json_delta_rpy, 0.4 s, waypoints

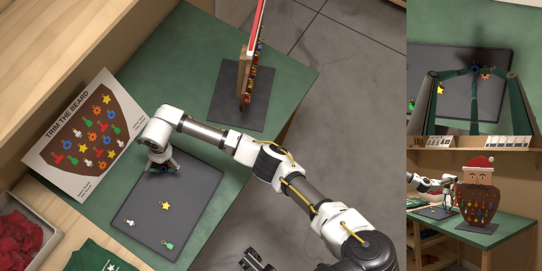R 649 -52 48, 0 6 -100, -12 -99 -6, 32, tips 0 -23 199, 19 11 200, -19 12 200. Base. Camera 195 87 1415, 31 -23 -93, -66 -75 -3

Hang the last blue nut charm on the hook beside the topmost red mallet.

{"arm": {"position": {"x": 6.1, "y": 2.2, "z": -3.1}, "rotation": {"roll": -3.2, "pitch": 0.2, "yaw": -1.0}, "index": {"index_x": 0.1, "index_y": 0.1, "index_z": -0.1}, "middle": {"middle_x": -0.7, "middle_y": 0.2, "middle_z": -0.5}}, "base": {"forward": 0.0, "left": -0.1, "turn_left": 0.0}}
